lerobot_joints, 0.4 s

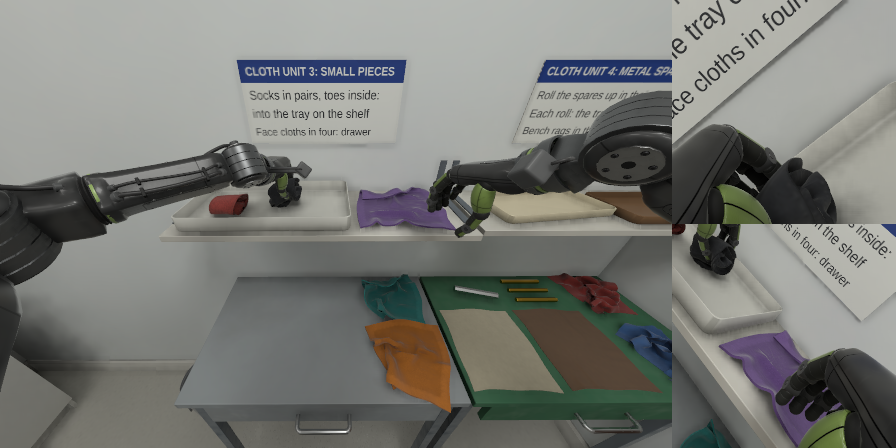R joints 103 64 -66 118 84 -74 33, 464 -203 1255, 24 11 -96, 87 41 27, 51, tips 15 14 124, 21 79 125, 4 80 125, -13 81 121, -28 83 110. L joints 111 33 -102 84 51 -51 66, 690 133 1213, 47 -4 -88, -88 7 -47, 20, tips 16 -27 124, 21 -61 126, 4 -62 125, -12 -56 122, -28 -90 109. Torso joints 471. Base. Head 0 32. Camera 114 -1 1461, 85 0 -53, 0 -100 0
{"right_j1.pos": 103.0, "right_j2.pos": 63.7, "right_j3.pos": -65.7, "right_j4.pos": 118.1, "right_j5.pos": 84.5, "right_j6.pos": -74.1, "right_j7.pos": 33.1, "right_grip.pos": 53, "right_thumb_x.pos": 14.9, "right_thumb_y.pos": 14.1, "right_thumb_z.pos": 124.4, "right_index_x.pos": 21.0, "right_index_y.pos": 79.5, "right_index_z.pos": 125.4, "right_middle_x.pos": 4.2, "right_middle_y.pos": 79.7, "right_middle_z.pos": 125.3, "right_ring_x.pos": -12.5, "right_ring_y.pos": 80.6, "right_ring_z.pos": 121.4, "right_little_x.pos": -27.9, "right_little_y.pos": 82.6, "right_little_z.pos": 109.5, "left_j1.pos": 110.6, "left_j2.pos": 32.9, "left_j3.pos": -101.5, "left_j4.pos": 84.2, "left_j5.pos": 51.5, "left_j6.pos": -51.0, "left_j7.pos": 65.5, "left_grip.pos": 20, "left_thumb_x.pos": 15.7, "left_thumb_y.pos": -26.9, "left_thumb_z.pos": 124.1, "left_index_x.pos": 20.9, "left_index_y.pos": -60.8, "left_index_z.pos": 125.7, "left_middle_x.pos": 4.2, "left_middle_y.pos": -61.9, "left_middle_z.pos": 125.1, "left_ring_x.pos": -12.2, "left_ring_y.pos": -56.1, "left_ring_z.pos": 121.8, "left_little_x.pos": -27.8, "left_little_y.pos": -90.4, "left_little_z.pos": 108.8, "t1.pos": 470.7, "forward.pos": 0.0, "left.pos": 0.0, "turn_left.pos": 0.0, "pan.pos": 0.0, "tilt.pos": 32.0}

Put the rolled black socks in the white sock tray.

{"right_j1.pos": 103.0, "right_j2.pos": 63.7, "right_j3.pos": -65.7, "right_j4.pos": 118.1, "right_j5.pos": 84.5, "right_j6.pos": -74.1, "right_j7.pos": 33.1, "right_grip.pos": 53, "right_thumb_x.pos": 15.0, "right_thumb_y.pos": 13.7, "right_thumb_z.pos": 124.4, "right_index_x.pos": 21.0, "right_index_y.pos": 79.0, "right_index_z.pos": 125.4, "right_middle_x.pos": 4.1, "right_middle_y.pos": 80.3, "right_middle_z.pos": 125.3, "right_ring_x.pos": -12.5, "right_ring_y.pos": 80.5, "right_ring_z.pos": 121.3, "right_little_x.pos": -27.9, "right_little_y.pos": 82.6, "right_little_z.pos": 109.5, "left_j1.pos": 111.0, "left_j2.pos": 34.4, "left_j3.pos": -103.0, "left_j4.pos": 87.2, "left_j5.pos": 50.6, "left_j6.pos": -51.2, "left_j7.pos": 67.6, "left_grip.pos": 19, "left_thumb_x.pos": 15.5, "left_thumb_y.pos": -28.0, "left_thumb_z.pos": 123.9, "left_index_x.pos": 20.9, "left_index_y.pos": -60.7, "left_index_z.pos": 125.3, "left_middle_x.pos": 4.1, "left_middle_y.pos": -61.6, "left_middle_z.pos": 125.0, "left_ring_x.pos": -12.3, "left_ring_y.pos": -55.7, "left_ring_z.pos": 121.7, "left_little_x.pos": -27.4, "left_little_y.pos": -90.5, "left_little_z.pos": 108.9, "t1.pos": 470.8, "forward.pos": 0.0, "left.pos": 0.1, "turn_left.pos": 0.0, "pan.pos": 0.0, "tilt.pos": 32.0}
